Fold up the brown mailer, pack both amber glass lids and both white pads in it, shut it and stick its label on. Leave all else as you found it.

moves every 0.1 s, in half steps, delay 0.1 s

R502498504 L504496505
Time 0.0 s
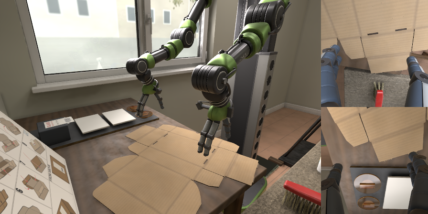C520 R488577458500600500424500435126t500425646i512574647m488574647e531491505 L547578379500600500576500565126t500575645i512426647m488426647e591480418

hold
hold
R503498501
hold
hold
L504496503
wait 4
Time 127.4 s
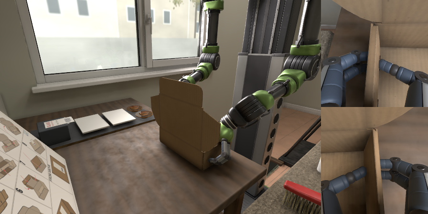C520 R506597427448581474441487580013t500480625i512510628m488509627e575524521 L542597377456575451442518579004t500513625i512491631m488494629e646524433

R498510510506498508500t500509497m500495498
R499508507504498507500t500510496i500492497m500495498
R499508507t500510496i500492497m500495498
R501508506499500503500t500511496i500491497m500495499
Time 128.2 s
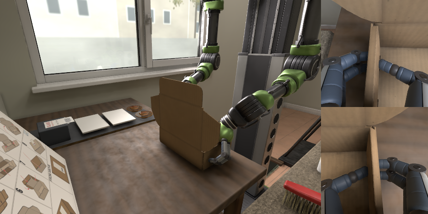C520 R506597428443578475442483579006t500483626i512507628m488505627e576524522 L542597377456575451442518579004t500513625i512491631m488494629e646524433

R502508504i500489494m500493497
Rt500513493i500488494m500492497
hold
Rt500514492i500487493m500491496
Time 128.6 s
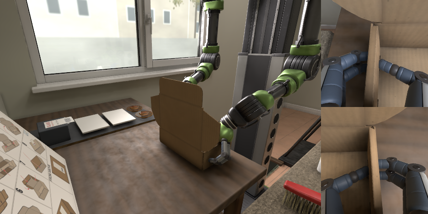C520 R505597428442577475442482579004t500484626i512506628m488504627e576524522 L542597377456575451442518579004t500513625i512491631m488494629e646524433

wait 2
R502508504496498502500
R502508504494498505500
R502510504493498508500
R502510504492496511500
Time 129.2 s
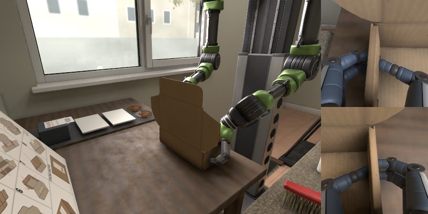C520 R505597428441576473442483580004t500484626i512506628m488504627e576524523 L542597377456575451442518579004t500513625i512491631m488494629e646524433

R502512504491496513500
R502512504489494514500i500486491
R502514504488494517500t500515491i500487493m500490495
R504516503485492519500
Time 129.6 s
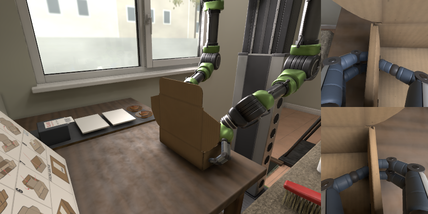C520 R505597428439574472443482580004t500484626i512506629m488504628e577524524 L542597377456575451442517579004t500514625i512492631m488494629e646523433

hold
hold
hold
R504522507
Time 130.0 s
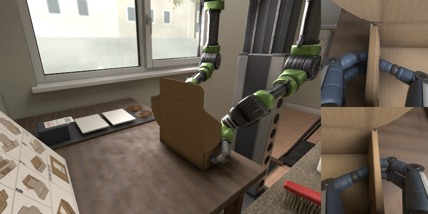C520 R505596427436570470441479578004t500485626i512507631m488504629e577524524 L542597377456575451442517579004t500514625i512491631m488494629e646523433

hold
hold
R503524510484502508500 L501510502
R503526510480500510500t500511493i500488492m500492495
R501528511479500512500t500510494i500489492m500493495
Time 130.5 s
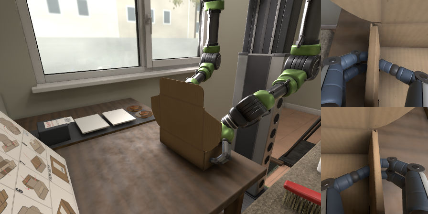C520 R505596427435569468440479577004t500486626i512508631m488505629e577524524 L542597377456575451442517579004t500513625i512491631m488494629e646523433

R501532515479500512500t500509495i500489493m500493495
R502536517t500507496
Rm500492495
Rt500505497i500487492
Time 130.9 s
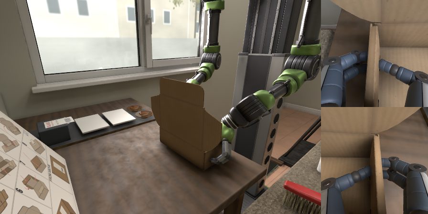C520 R505595426433564463439480577004t500488625i512511632m488508630e578524525 L543597377456575451442517579004t500513625i512491631m488494629e646523433

hold
hold
R503534521499506489500i500487493m500492496 L498508501509496496500
R503530521507508477500 L498506501516494492500
R503524521510508466500i500488493 L498506501514494493500
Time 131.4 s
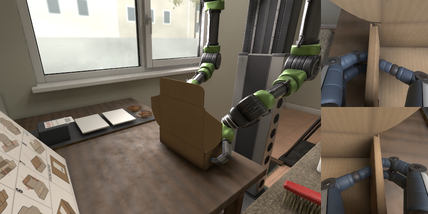C520 R505595426433566465440480577004t500487625i512510631m488507629e577524524 L543597377457576452441516579004t500513625i512491631m488494629e646524433

R502518519510506462500 L496506502
R497512521507502472500t500507497 L487506506503502496500
R488508530505502487500i500492496 L475506512502504499500
R481508534502506495500 L466506517502508499500
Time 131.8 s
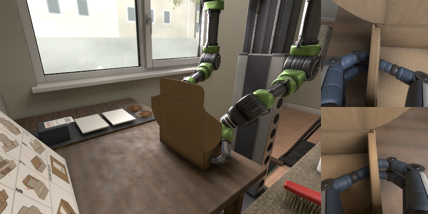C520 R505597428445579473441486579004t500485626i512506629m488505629e576524522 L542597378460580455440514579003t500513625i512492630m488493629e644524432

R479508535 L464506518502508499500
R484508526500504500500 L473506513
L484506508
hold
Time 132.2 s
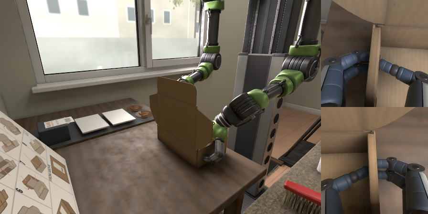C520 R502597433445580475443486581004t500484626i512506629m488505629e577524523 L537597380458580457443514581003t500513625i512492630m488493629e642524430

hold
R497510508502500499500i500493497 Lm500507495
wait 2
R498508505t500506497i500495498m500497497 L498504501t500495498i500505498m500506496
R498506505t500502499i500498499m500499499 L498502501t500498499i500502499m500502499
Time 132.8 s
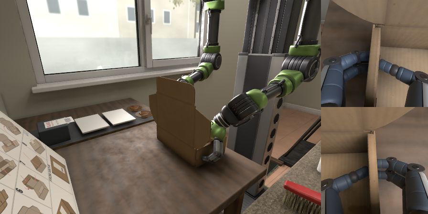C520 R502597433445580475444486581005t500484626i512506629m488504629e577524523 L536597380458580457443514581004t500513625i512492630m488493629e642524430

R498504505t500499500i500501500m500501500 L498500501t500501500i500499500m500499500
R498498505t500498500i500502500m500502500 L500496500502500499500t500502500i500498500m500498500
R504476505496500493500t500497500i500504500m500504500 L506472504507500501500t500503500i500497500m500497500
R512448505494500487500t500497500i500505500m500505500 L512446507512500501500t500504500i500496500m500496500
R516424506490500485500t500489502i500515501m500517501 L519424511517500503500t500513503i500486500m500486501
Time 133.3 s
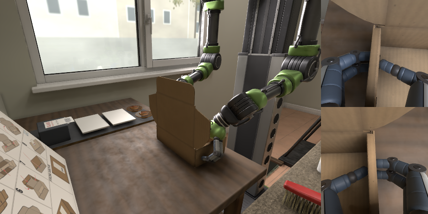C520 R502595433446581475443487581011t500480626i512509629m488507629e578524524 L536596381458581459443512581010t500517625i512489630m488490629e643524431

R519416506490502485500t500488503i500514501m500516502 L524416513519500502500t500513504m500486501
R515414513491506482500t500493503 L529412508520500504500t500507503
R507418523495512480500t500501502 L534412497520500504500t500500502
R496432542498524479500t500505500 L547410473518500505500t500497501
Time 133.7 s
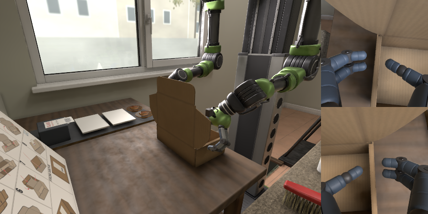C520 R505582435454584472444497583036t500470629i512523630m488523630e581523526 L540582382457584467443503582034t500528629i512476631m488477630e646523434

R483446557501534479500t500504500i500501500 L559408451516500506500
R478458569503540479500m500501500 L571408436515500504500
R474462575506542479500 L578408427513500505500
R472464576507544479500 L579408424513500505500
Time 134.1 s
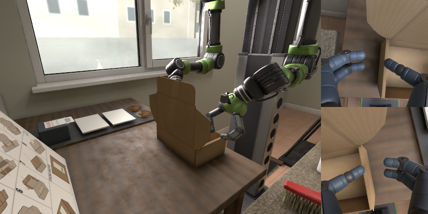C520 R502574444460589480459503591033t500474629i512524630m488524630e584523527 L549568375454585475443494582032t500525629i512476631m488476630e644523437

R471466577508544480500 L575412426513500505500
R467468574506544481500 L556436446
R463472569506544481500 L533464468
R456480564504546480500
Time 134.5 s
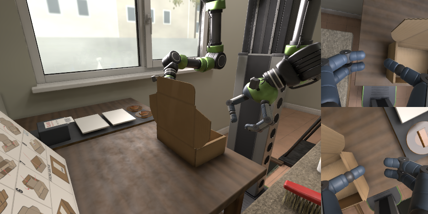C520 R497568456467594492482503598033t500474629i512524630m488525631e584523525 L560555365452586481444486581032t500525629i512476631m488476630e640524434

R447488559502546481500
R437498553501546484500
R429506546497546486500
R421514539497546488500
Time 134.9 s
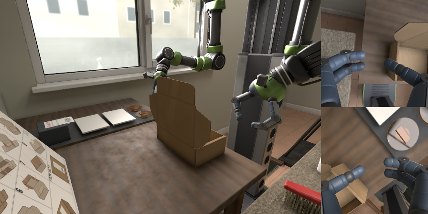C520 R489567465476597500508502600033t500474629i512524630m488525631e579524520 L561554364452586481443486581032t500525629i512476631m488476630e640524434

R414520533497546488500
R409522529495546489500
R408524527495548489500
R408524527495548489500
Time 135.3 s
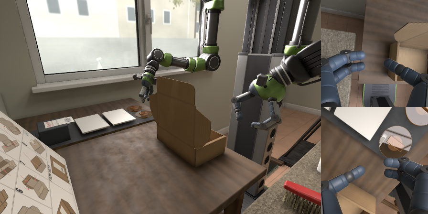C520 R475570470483599503533503594033t500474629i512524630m488525631e569524516 L561554364452586481443487581032t500525629i512476631m488476630e640524434

R408524527495548489500
R407524528495546489500
R408526527493546490500
R408526529493546490500
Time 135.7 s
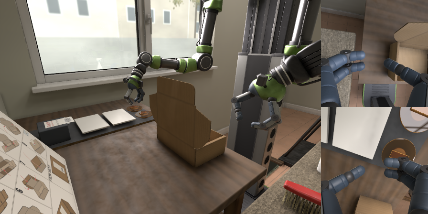C520 R460575474491600503557503582033t500474629i512524630m488525631e556523512 L561554364452586481443487581032t500525629i512476631m488476630e640524434

R409526529494546492500
R409524529496546491500
R414522524496544491500
R438514519496532493500
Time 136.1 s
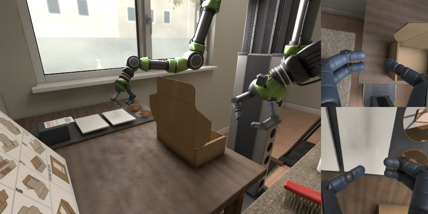C520 R445579479498600501576501565033t500474629i512524630m488525631e542519510 L561554364452586481443487581032t500525629i512476631m488476630e640524434

R466508512
hold
hold
hold
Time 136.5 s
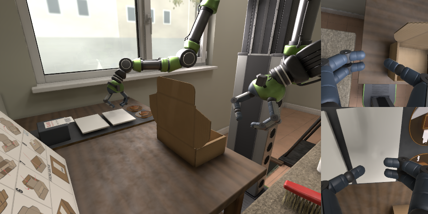C520 R439581480500600500583500556033t500474629i512524630m488525631e538518509 L561554364452586481443487581032t500525629i512476631m488476630e640524434

hold
Lt500501500
Lt500511506i500490506m500490506
Lt500535512i500465512m500464512
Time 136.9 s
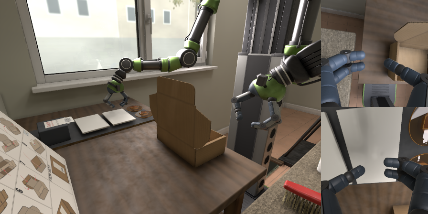C520 R439581480500600500583500556033t500474629i512524630m488525631e538518509 L561554364452586481443487581037t500528631i512473632m488474632e640524434

Lt500559505i500438505m500438505
Lt500563491i500437492m500437492
Li500460487m500460487
Li500480489m500480489
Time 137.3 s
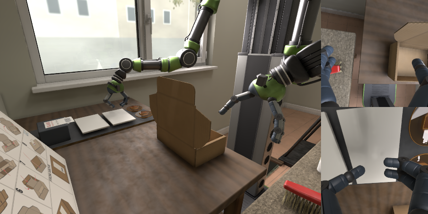C520 R439581480500600500583500556033t500474629i512524630m488525631e538518509 L561554364452586481443487581126t500596632i512405634m488405634e640524434

Lt500507495
hold
Rt500499501i500501501
Rt500489507i500510507m500510507
Rt500465512i500535512m500535512
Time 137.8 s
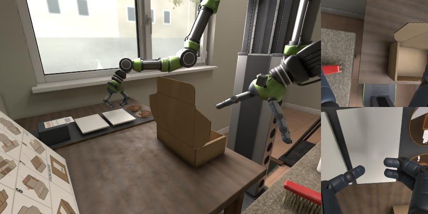C520 R439581480500600500583500556035t500473630i512525631m488525631e538518509 L561554364452586481443487581126t500603627i512397629m488397629e640524434

Rt500441505i500561505m500561505
Rt500437490i500563491m500563491
Ri500540487m500540487
Rt500480488i500520489m500520489
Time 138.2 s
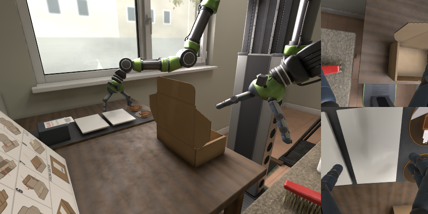C520 R439581480500600500583500556126t500408635i512590636m488590636e538518509 L561554364452586481443487581126t500603627i512397629m488397629e640524434

hold
hold
R504518503500502500500t500504503i500495503m500495503
R506538504t500513509i500487508m500487508
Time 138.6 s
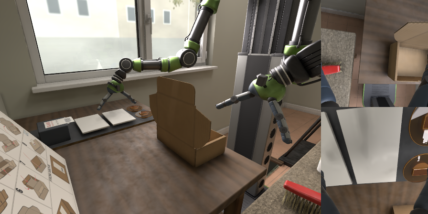C520 R439581480500600500583500556126t500397627i512602629m488602629e538518509 L561554364452586481443487581126t500603627i512397629m488397629e640524434

R509552505t500513509i500488507m500488507
R510554506t500511508i500489507m500489507
R507548505t500506505m500493505
R506538504t500505504i500495504m500495504
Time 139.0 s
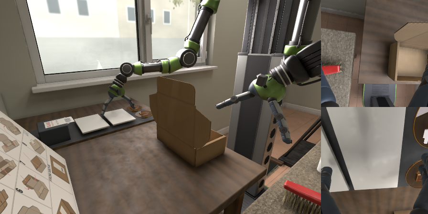C520 R440589481500600500583500556126t500411637i512588638m488588638e538517509 L561554364452586481443487581126t500603627i512397629m488397629e640524434

R503524501t500506504i500495504m500495504
Rt500504502i500498502m500498502
Rt500508504i500495502m500495502
Rt500502501i500497501m500497501
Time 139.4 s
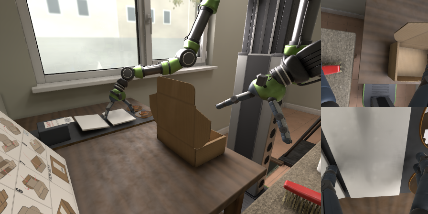C520 R440593481500600500583500556126t500417641i512583642m488583642e537517509 L561554364452586481443487581126t500603627i512397629m488397629e640524434

Ri500498501
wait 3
R501498502
hold
hold
R500498500t500505503i500495503m500496503
R499498498
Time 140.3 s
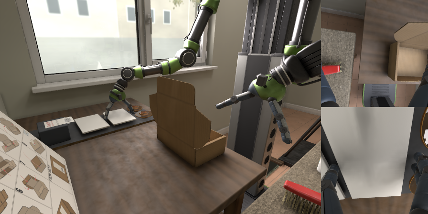C520 R440593481500600500583500556126t500419642i512580643m488580643e537517509 L561554364452586481443487581126t500603627i512397629m488397629e640524434

R497498499t500505503i500495503m500495503
R496498497t500506501i500494502m500493502
Rt500506501i500494501m500493501
R496500497t500505500
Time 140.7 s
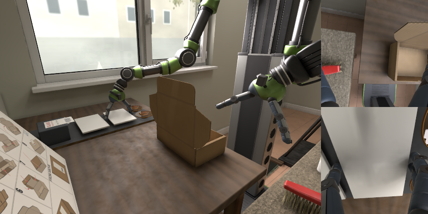C520 R439593481500600500583500556126t500426645i512573646m488573646e536517509 L561554364452586481443487581126t500603627i512397629m488397629e640524434

Rt500503501i500498501m500498501
Rt500506503i500496502m500496502
Rt500510504i500492503m500492503
R503498501
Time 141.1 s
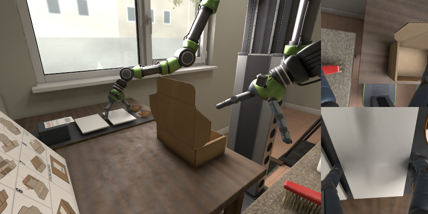C520 R439593481500600500583500556126t500428646i512572647m488572646e535517509 L561554364452586481443487581126t500603627i512397629m488397629e640524434

Rt500510503i500491503m500491503
hold
R503498501 L501498502
R503488501e500490500 L501488502e499490498
R503472501e500472500 L503472501e499474498
R502452499e500456500 L503454501e499458498
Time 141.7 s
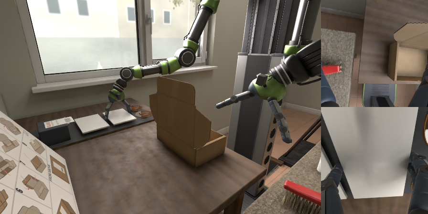C520 R439592481500600500583500556126t500428646i512572647m488572646e536516509 L561553364452586481443487581126t500603627i512397629m488397629e640523434

R502440499e500448500 L503442501e498448496
R503438501e500444500 L503438501e498446496
R501446502e497444499 L503446501e499444498
R501462502e496452500 L503462501e499454498
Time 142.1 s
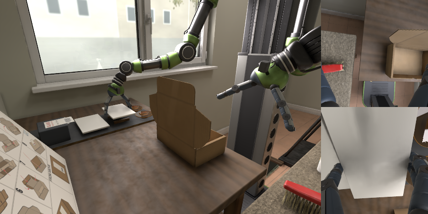C520 R439582481500600500583500556126t500428646i512572647m488572646e536507509 L561543364452586481443487581126t500603627i512397629m488397629e640514434

hold
hold
hold
hold
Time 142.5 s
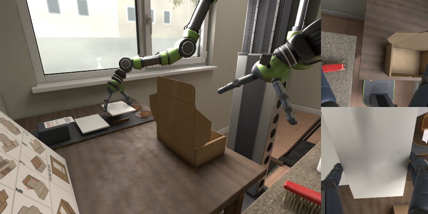C520 R439580481500600500583500556126t500428646i512572647m488572646e536503509 L561541364452586481443487581126t500603627i512397629m488397629e640511434

R519488506498472505500
R534482515498446510500
R547476519496424515500
R550474520497416517500 L503498501
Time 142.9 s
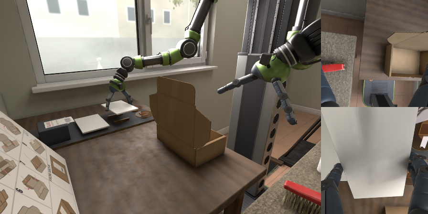C520 R443578483496600499569503573126t500428646i512572647m488572646e540506511 L561541364452586481443487581126t500603627i512397629m488397629e640511434

R552472519497414517500
R551474518500412518500
R552476515501412520500
R551478513503412521500
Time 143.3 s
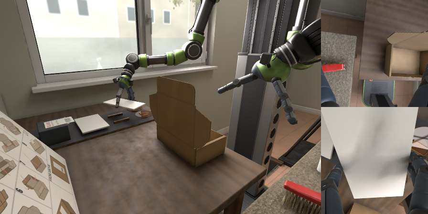C520 R451574486488599495527508596126t500428646i512572647m488572646e547508514 L561541364452586481443487581126t500603627i512397629m488397629e640511434

R552480510507414523500
R554482510508416525500
R553484508510416526500
R554484505510416526500
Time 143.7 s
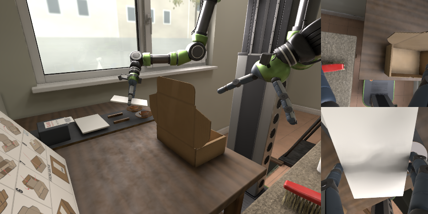C520 R458572487477597491479504598126t500428646i512572647m488572646e553509516 L561541364452586481443487581126t500603627i512397629m488397629e640511434

R554484505511416528500
R554486505511416528500
R552486506512418530500
R553486503514418529500
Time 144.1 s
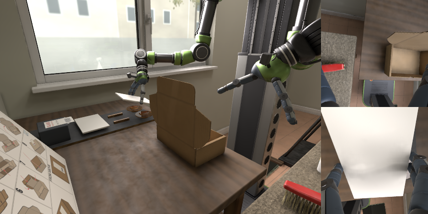C520 R466569488467593484438491578126t500428646i512572647m488572646e560510516 L561541364452586481443487581126t500603627i512397629m488397629e640511434

R552486501517418530500
R552486497519420531500
R552488492521422534500
R552488488525424537500
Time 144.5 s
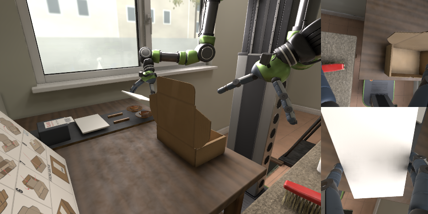C520 R474567487460589477414472542126t500428646i512572647m488572646e567511516 L561541364452586481443487581126t500603627i512397629m488397629e640511434

R552488484526426541500
R551488482527428542500
R551490482528428544500
R551490482530428543500
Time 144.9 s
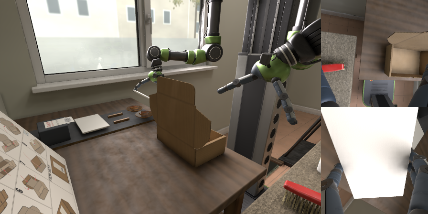C520 R482565484451582471414448500126t500428646i512572647m488572646e579511518 L561541364452586481443487581126t500603627i512397629m488397629e640511434

R555490476530430543500
R560490464526436541500
R568492438518454529500
R573494413511472517500
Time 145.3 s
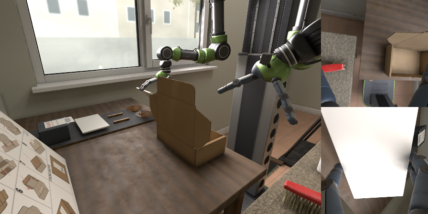C520 R491564479445575464434434464126t500428646i512572647m488572646e590509524 L561541364452586481443487581126t500603627i512397629m488397629e640511434

R578498395
R581498387
R582500385
R581500383
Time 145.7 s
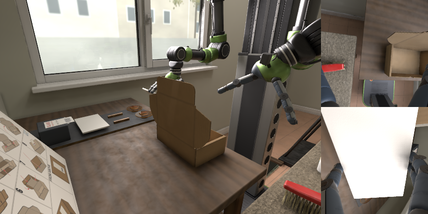C520 R503564461444574463439433458126t500428646i512572647m488572646e588509531 L561541364452586481443487581126t500603627i512397629m488397629e640511434

R581500383
R583500382
R583500382
R583500382
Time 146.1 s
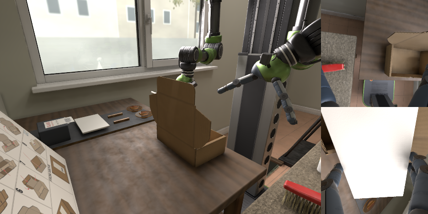C520 R516564442444574463439433458126t500428646i512572647m488572646e580510530 L561541364452586481443487581126t500603627i512397629m488397629e640511434

R582500380
R578506382500500496500
R566522388505500491500
R549534400507500488500
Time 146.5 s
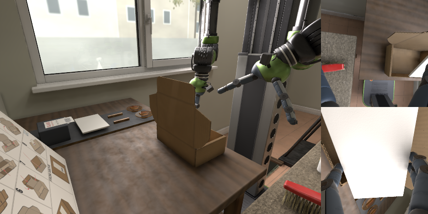C520 R528565423445575464438434458126t500428646i512572647m488572646e573511519 L561541364452586481443487581126t500603627i512397629m488397629e640511434

R528530431505500488500
R515518462
hold
hold
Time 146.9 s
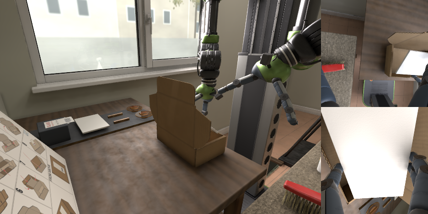C520 R532569414448578466435438456126t500428646i512572647m488572646e570511510 L561541363452586481443486581126t500603627i512397629m488397629e640511434

hold
hold
hold
hold
R499500503
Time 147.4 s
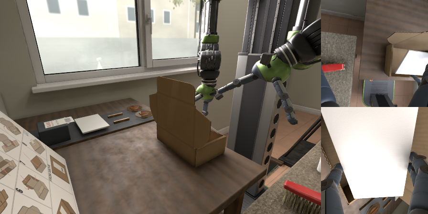C520 R532569414448578465435438457126t500428646i512572647m488572646e570511509 L561541364452586481443487581126t500603627i512397629m488397629e640511434

hold
hold
hold
hold
R492530497507500492500
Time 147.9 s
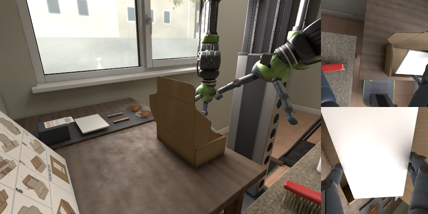C520 R532569414448578465435438457126t500428646i512572647m488572646e570511510 L561541364452586481443487581126t500603627i512397629m488397629e640511434

R485560492512500483500
R484582490513500480500
R488584493511500481500
R494572496
